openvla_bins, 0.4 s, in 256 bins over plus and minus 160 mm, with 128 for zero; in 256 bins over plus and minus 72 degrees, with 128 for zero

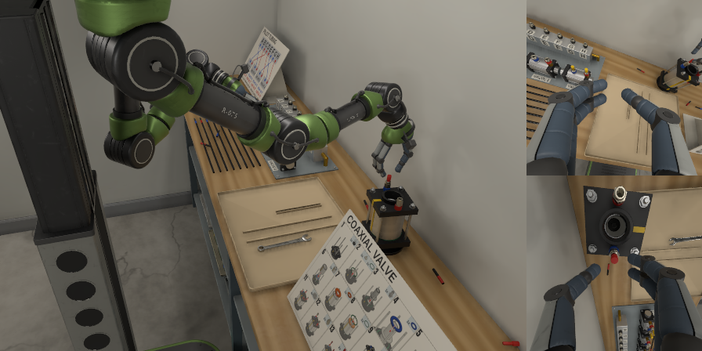R 365 -21 1276, -4 85 52, -95 13 -28, 38, tips 0 -28 148, 12 27 149, -12 27 149. L -10 -215 1414, 73 43 54, 42 34 -84, 20, tips 0 19 145, 12 -18 147, -12 -18 147. Base. Camera 1780, 1 -83 -55

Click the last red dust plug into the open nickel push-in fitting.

128 128 128 128 128 128 255 128 103 125 128 154 125 128 152 125 128 128 128 128 128 128 39 128 128 128 128 128 128 128 128 128 128 128 128
